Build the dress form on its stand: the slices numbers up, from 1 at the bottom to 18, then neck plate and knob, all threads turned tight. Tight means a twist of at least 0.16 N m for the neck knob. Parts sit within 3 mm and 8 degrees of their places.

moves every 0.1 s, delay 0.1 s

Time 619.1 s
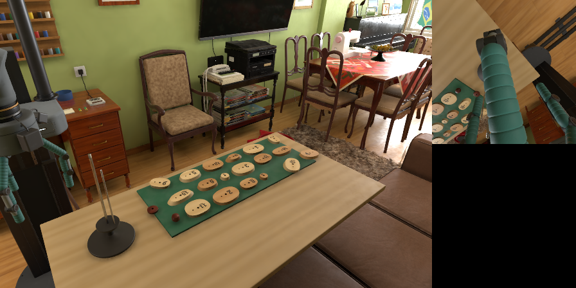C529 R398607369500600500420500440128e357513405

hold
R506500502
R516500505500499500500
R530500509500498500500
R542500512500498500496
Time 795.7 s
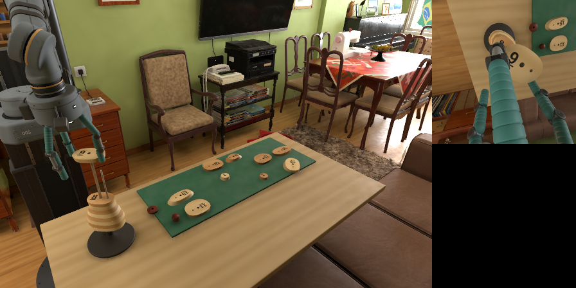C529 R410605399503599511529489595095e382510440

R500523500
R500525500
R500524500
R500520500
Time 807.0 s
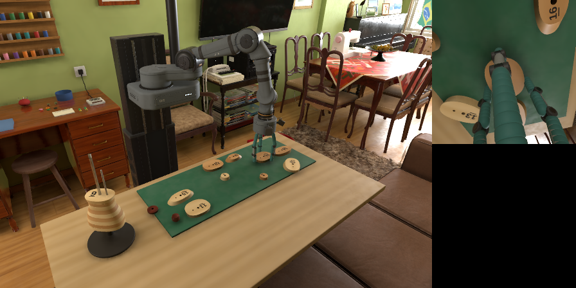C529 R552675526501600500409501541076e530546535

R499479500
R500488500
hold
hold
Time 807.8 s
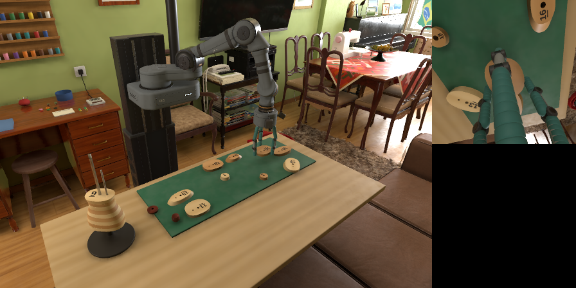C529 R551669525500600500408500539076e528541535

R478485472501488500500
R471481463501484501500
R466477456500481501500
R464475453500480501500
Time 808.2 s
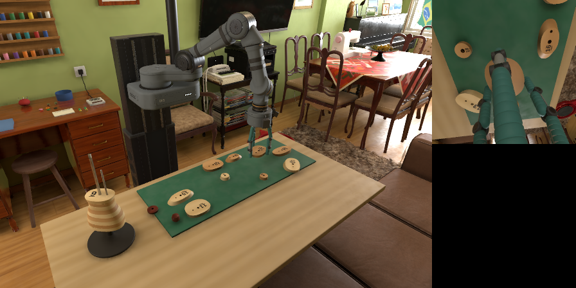C529 R540660509500600500401500517076e519532523

R463475452500479501500
R463476452500479501500
R463475451500478501500
R463475452500478501500
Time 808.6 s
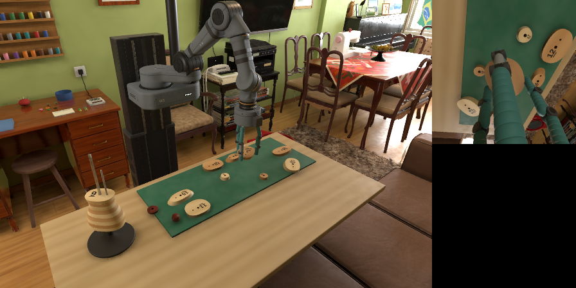C529 R525649487500600500401500484076e504524508

R462475453500479500500
R461475454500479500500
R459474455500478501500
R458474458500478501500
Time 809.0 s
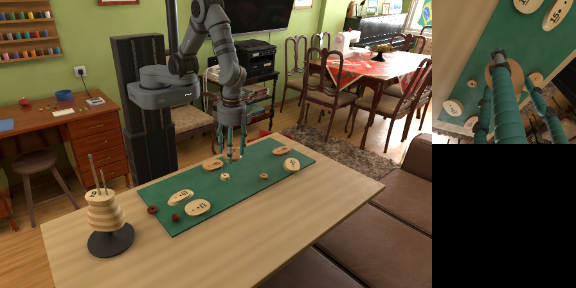C529 R508638466500600500412500453076e488518497

R456474460500478500500
R454474463500477500500
R451474466500477501500
R450474468499478501500
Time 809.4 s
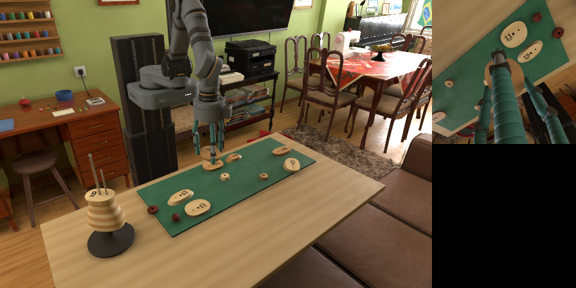C529 R489626449500600500433500426076e472514491

R448474471500478500500
R446474473500477500500
R446474475500477500500
R445474476500478501500
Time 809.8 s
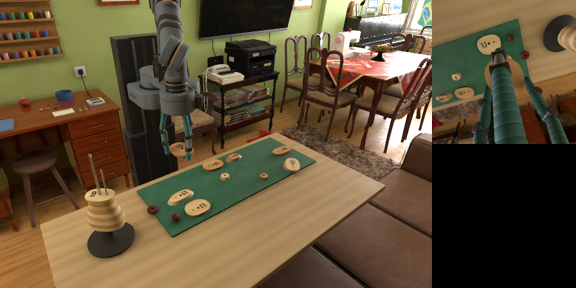C529 R466614435501600500462500407076e456511486

R446474476500478501500
R446474476500477501500
R445474476500477500500
R445475475500478500500
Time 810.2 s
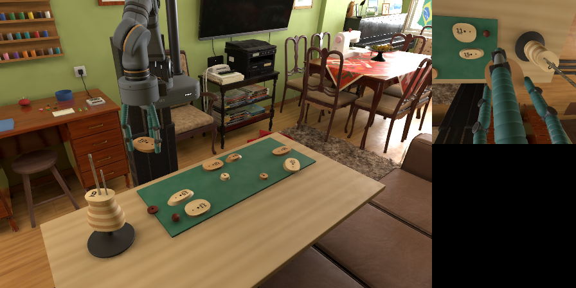C529 R442602424500600500496500400076e440512481

R446477474500478500500
R448481473500478500500
R456490473499481500500
R466500476499486501500
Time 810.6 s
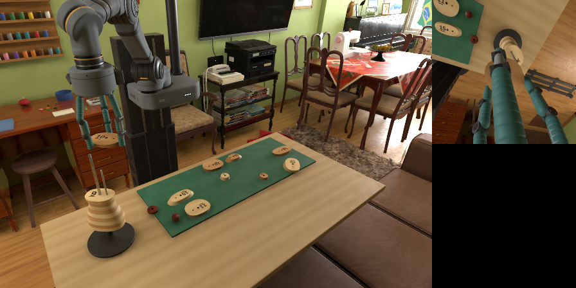C529 R420594412501600500527500404076e426519471

R481508483499491501500
R492512491
R498508496499498500500
hold
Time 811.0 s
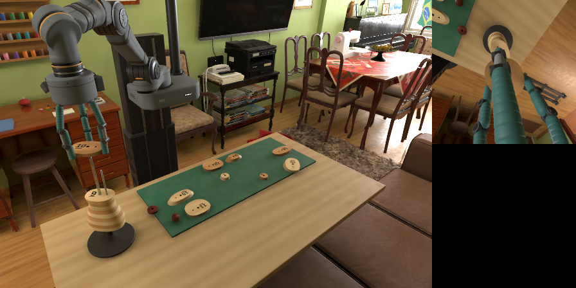C529 R415598407500600500536499407076e422523466

hold
hold
R501504500501501501500
R500507500
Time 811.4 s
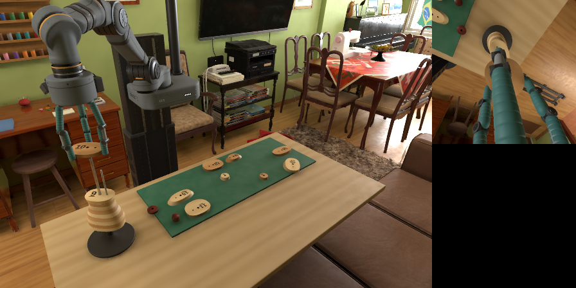C529 R415598407500600500535500406076e422523466

R500508500
R500507500
hold
hold
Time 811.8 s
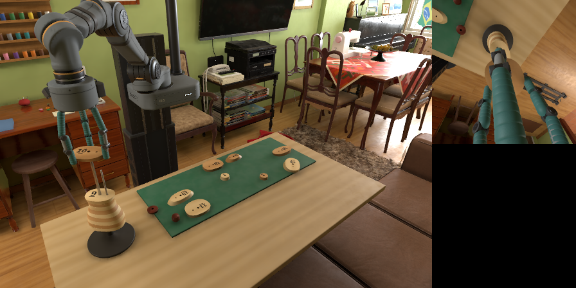C529 R415601407499600500535500406076e422524465

hold
R500508500
R500516500
R500522500
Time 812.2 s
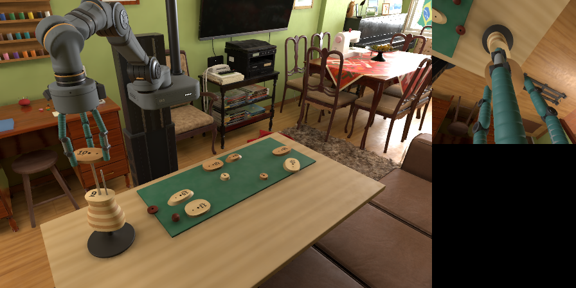C529 R415605407499600500535500406076e423524465

R500524500
R499526500
R499527500
R500531500
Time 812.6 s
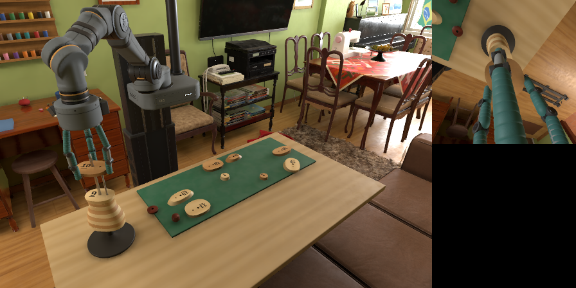C529 R415616407500600500535500406076e423526463

R500534500
R500534499
R500529500e503511492
R500521500
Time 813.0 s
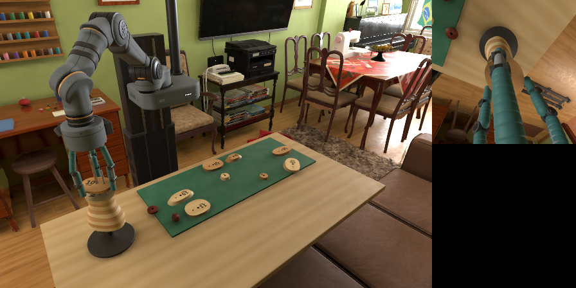C529 R415631407500600500535501406076e423531459

R500513500499500500512
R500507500
R499503500
R500501500
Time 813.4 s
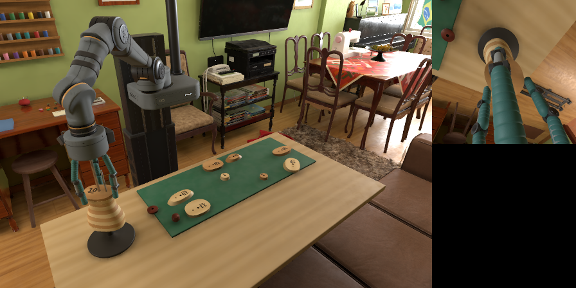C529 R415635407500600500535500406087e423532458

hold
hold
hold
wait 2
R503491499
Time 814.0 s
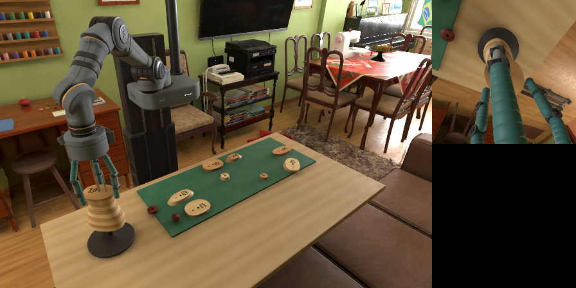C529 R415635407500600500535500406088e423532458

R510482498
R528482495
R547488492
R559497494501499500500
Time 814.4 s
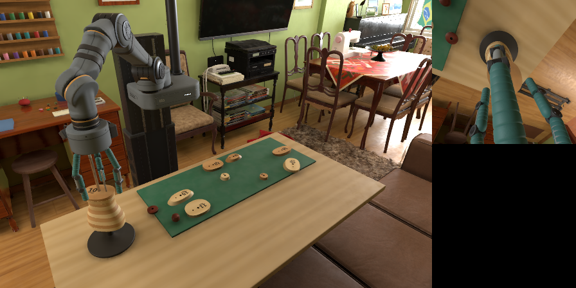C529 R423628406500600499535499406088e430530460

R562506502501497500503
R554519516500495500500
R546530528500494500505
R543537534500493500500
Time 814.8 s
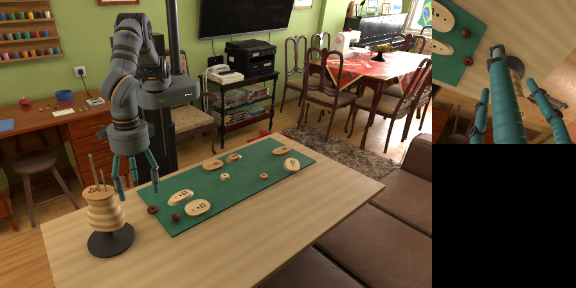C529 R448634410499600500540500408092e445529461

R543538534500493500500
R542538534500493499500
R541538534500493499504
R541537534500493500500
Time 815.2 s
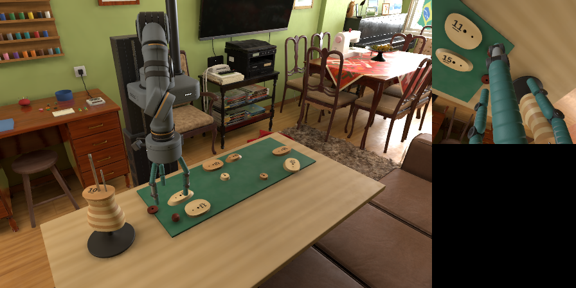C529 R466651426500600500550500413094e459532463

R540536532500493500500
R532535525500494499500
R521532517500496499500
R510526509
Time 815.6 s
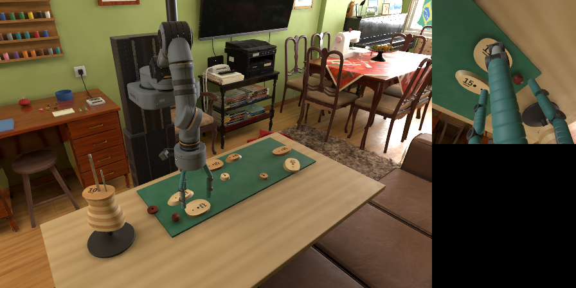C529 R481667439500600500558500418097e472540462

R504520504
R502511501
hold
R500500500
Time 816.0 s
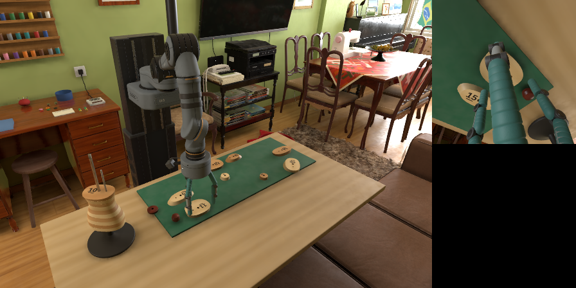C529 R482674441500600500558500419097e474544461

hold
hold
hold
R499507500
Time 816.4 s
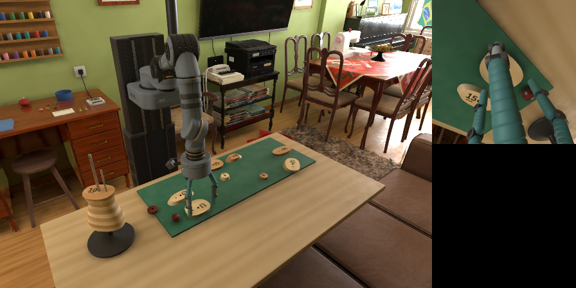C529 R482674441500600500558500419097e474544461

R499513500
R500515500500499500500
R501513500500499500481
R500509500
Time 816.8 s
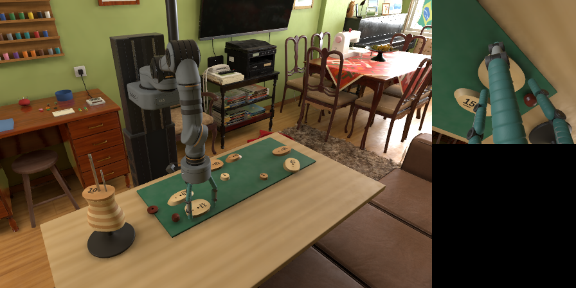C529 R482680441500600500559500419097e475550459

hold
R500501500
hold
hold
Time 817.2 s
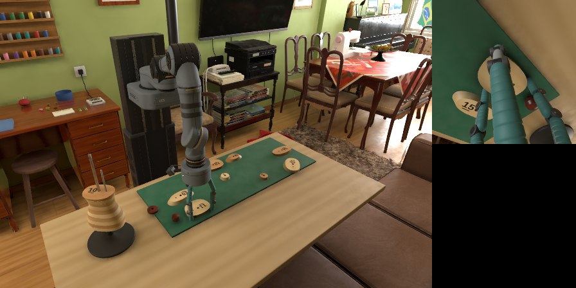C529 R482681441500600500559500419087e475550458

hold
hold
R500500500
R500499500
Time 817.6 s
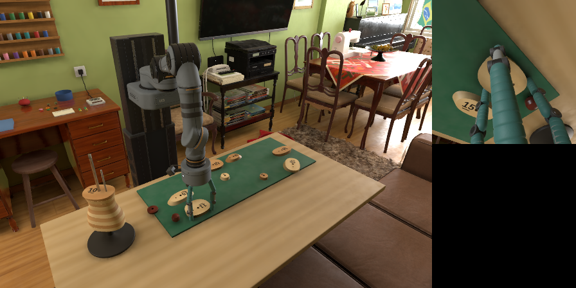C529 R482681441500600500559500419086e475550458

R500496500
R500487500
R500479500
R500476500
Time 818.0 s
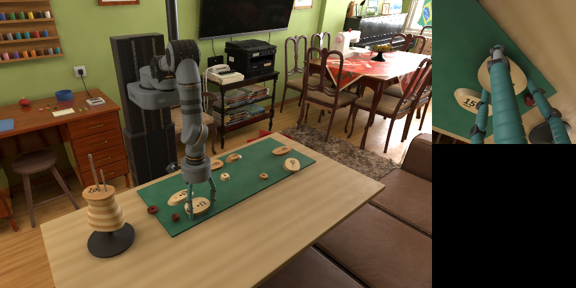C529 R482675441500600500559500419086e474546460

R500478501
R500487501
hold
hold
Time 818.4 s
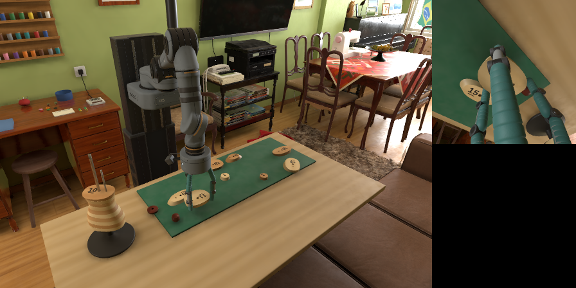C529 R482669441500600500559500419086e473541462

hold
hold
R496495498500507500500
R491488496500515500500
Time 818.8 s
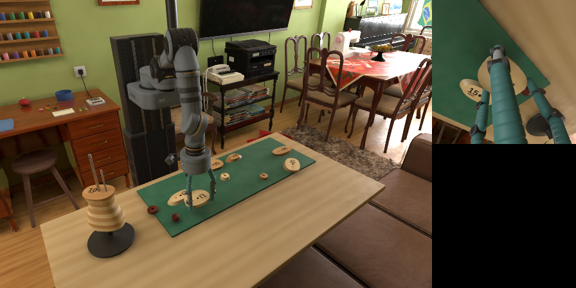C529 R482669441500600500555500417086e473540462

R485481493500524500500
R480475492500532500500
R477471491500538500500
R475469490500541500500
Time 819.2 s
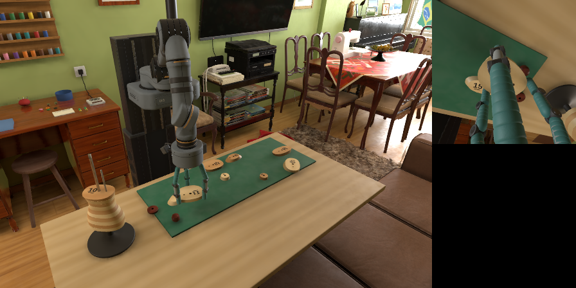C529 R474658437500600500512499401086e465532465

R475469490501542500500
R475468489501542501500
R475468489500541501500
R475469489500542500500
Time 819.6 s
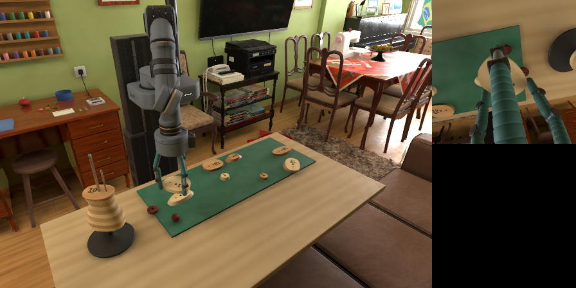C529 R463644432500600500450500413086e457524469

R475469489500542500500
R474468489501542500500
R474468489501542500500
R475469489500542501500
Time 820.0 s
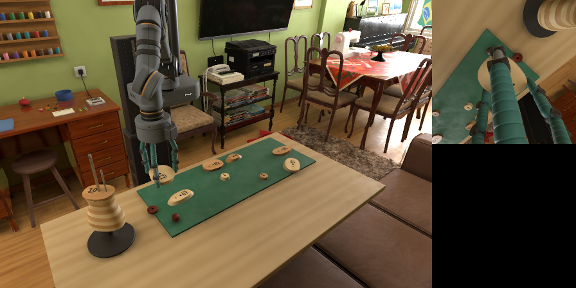C529 R452630427501600500408501461086e450520473

R475469490500541501500
R476468490500541500500
R475468489500542500500
R475469489500542500500
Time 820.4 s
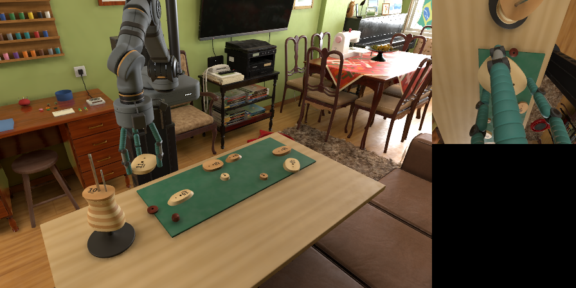C529 R441616422500600500403500524086e444517475

R475469489500542500500
R475469489500541501500
R475469489500541501500
R474471488500542500500
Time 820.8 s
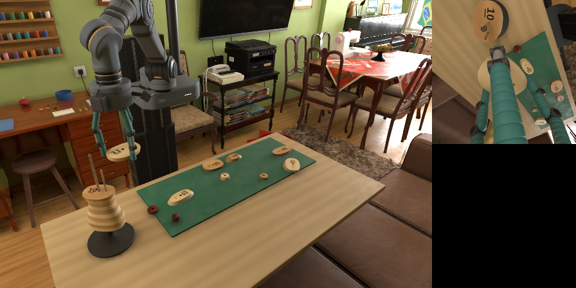C529 R430601416500600500437500578086e438518474

R472478487500542500500
R469486486500540500500
R471495487500534500500
R476502489500527500500
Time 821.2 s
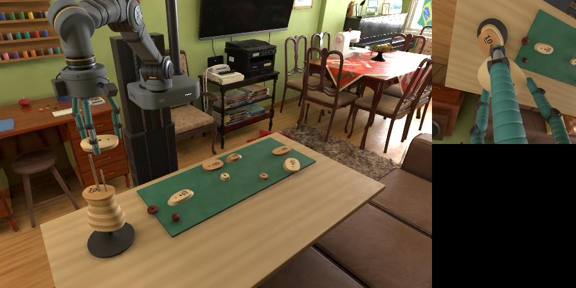C529 R418594410500600501492499600086e430523468

R485509492500517500500
R493512496499508500500
R497508498499503501500
hold
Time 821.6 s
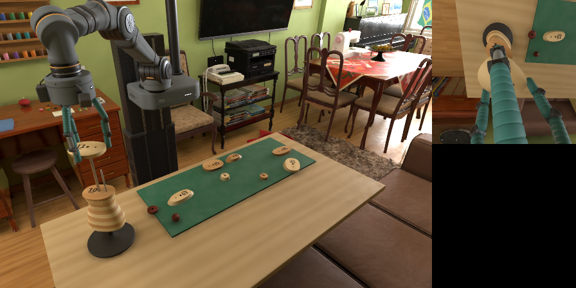C529 R414598408500600500510500600086e427526465

R500500500
hold
hold
hold
R500503501
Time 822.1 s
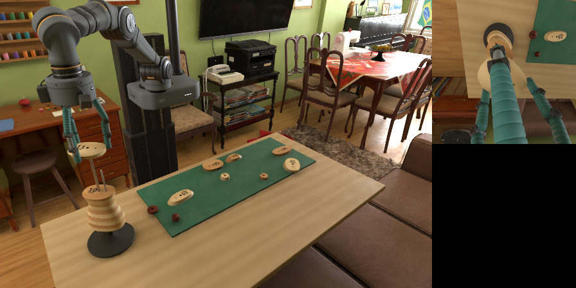C529 R414598408500600500509500600086e427526465

R499507501
R500507500
R500506500
R500504500
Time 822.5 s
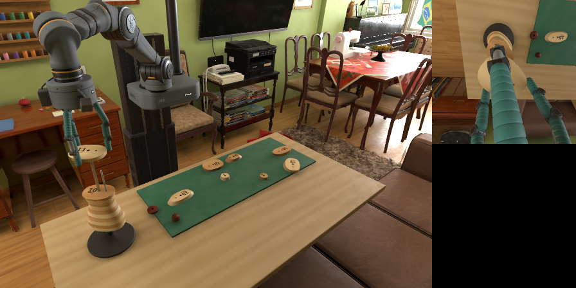C529 R413601408500600500509500600086e428527465

hold
hold
R500509500
R500518500
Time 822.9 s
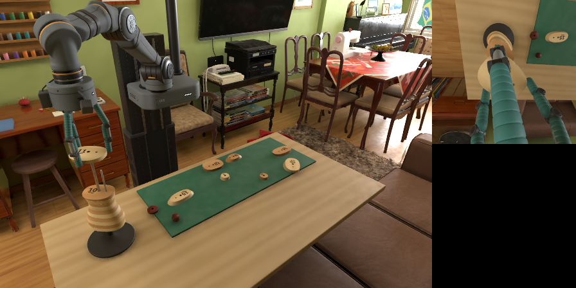C529 R413603408500600500509500600086e428527465

R500525500e504509498
R500528499e504510497
R500530500e503510497
R500532500e503510497
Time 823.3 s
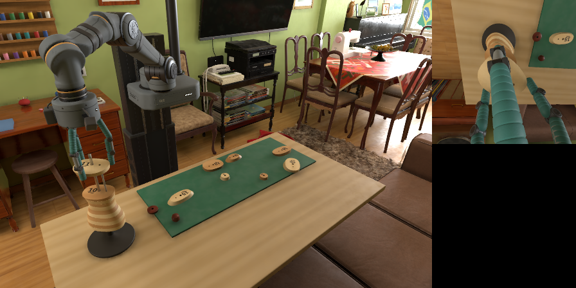C529 R413615408500600501509499600086e429531464

R500535500e502513495
R500535500
R500527500
R500516500499500500511
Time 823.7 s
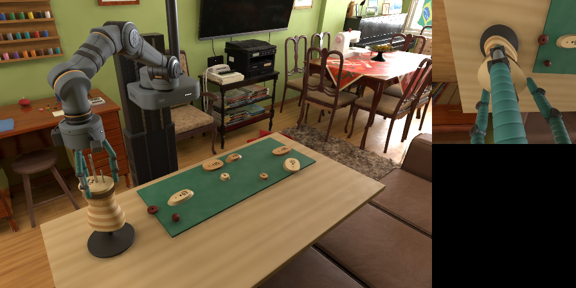C529 R413630408500600501509499600086e430537462

R500508500
hold
R500501500
hold
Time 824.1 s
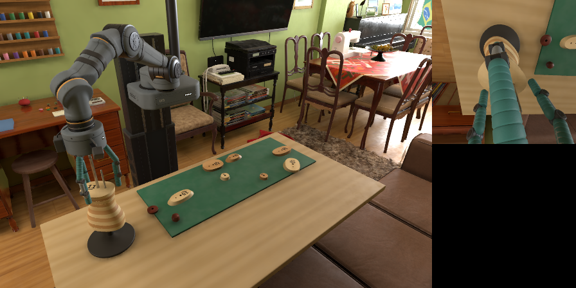C529 R413632408500600500509500600097e430538462

hold
hold
R502491501
R508482503
R524480511500499500500
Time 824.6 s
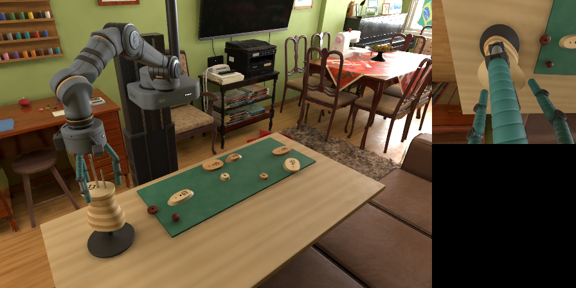C529 R415628409500600500509500600097e431535463

R540485519501496500500
R550497528501486499500
R551510535502475498500
R548518538502468498500
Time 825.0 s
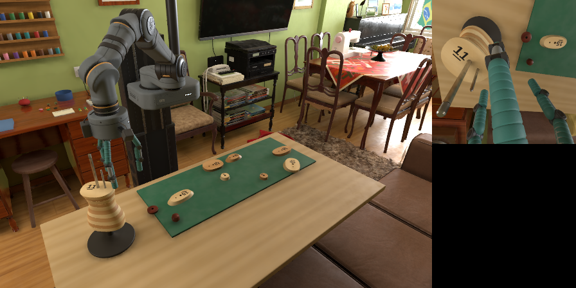C529 R434626421502600500488500599097e444527473

R546521539501465497500
R545523540501464497500
R545523541501463497500
R543522542501464497500
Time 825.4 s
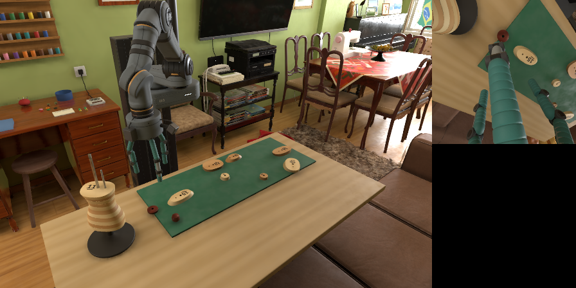C529 R453636440505600503438501578098e455523481

R541522544501466496500
R540521547500467496500
R537520548500467496503
R536520550500468496500e522504516
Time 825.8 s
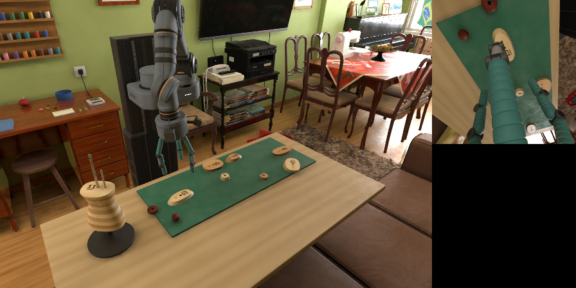C529 R470646461508600506407505537098e464522488

R534520552499469496500
R532519554499470496500
R530518554499471496500
R529518554499471495500
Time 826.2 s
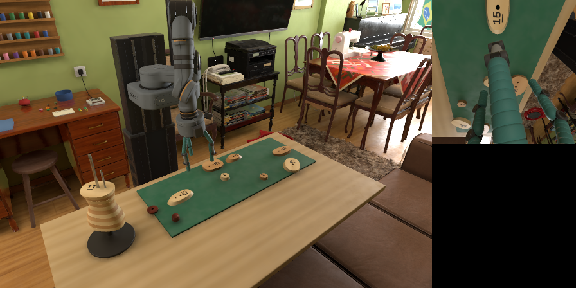C529 R483655484510599508401511491101e474525497

R529518555498471495500
R529517555498471496500
R528517552498473496500
R523520541498478496500
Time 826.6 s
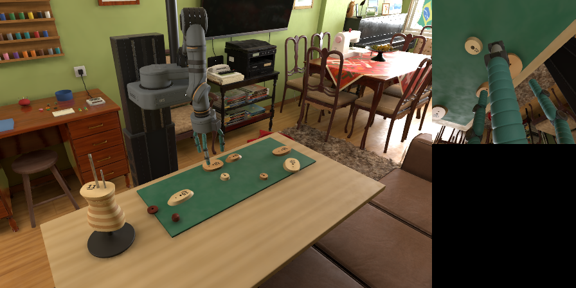C529 R494663509513599511414516451101e481532514

R516523530499484497500
R509522517499491498500
R504518507500496499500
R501510502
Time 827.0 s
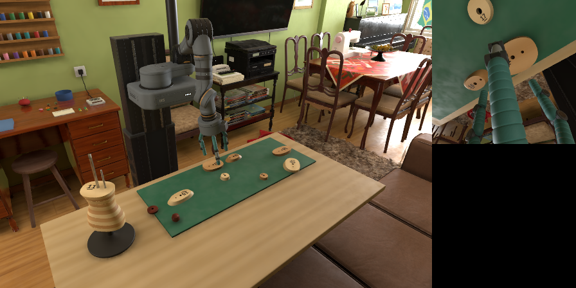C529 R498672518514598512424518437101e483542521

hold
R501500499499500500500
hold
R500500500
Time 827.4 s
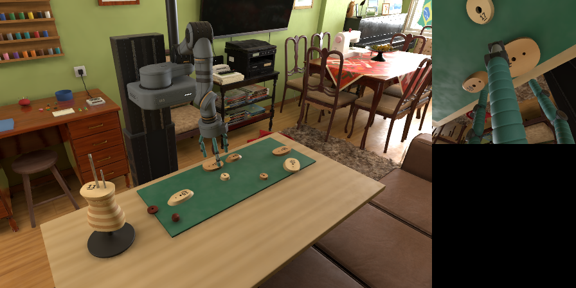C529 R499673518514598511424518437101e483542522

R499501500
R499506499
R499512499500499500500
R500515500
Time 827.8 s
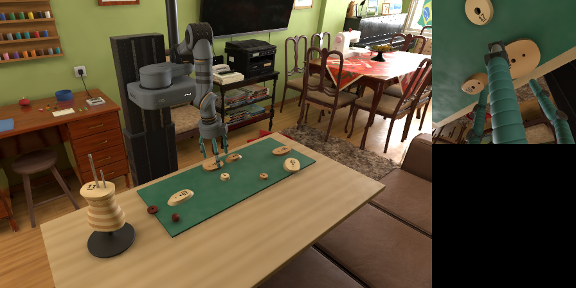C529 R498676517514598512425518437100e483545521

R500513500500500500480
R500508500
R500503500
hold
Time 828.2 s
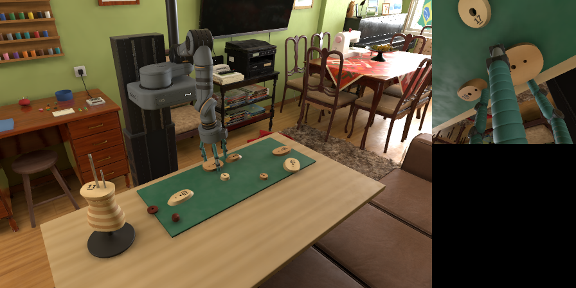C529 R498679517514598512425518437090e483549521

hold
hold
hold
hold
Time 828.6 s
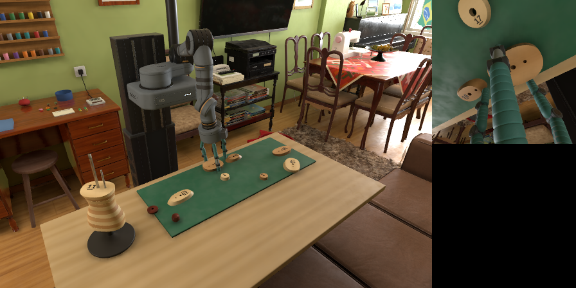C529 R498679517514598512425518437088e483549521

hold
R500499500
R500496500
R500488500
R500479500
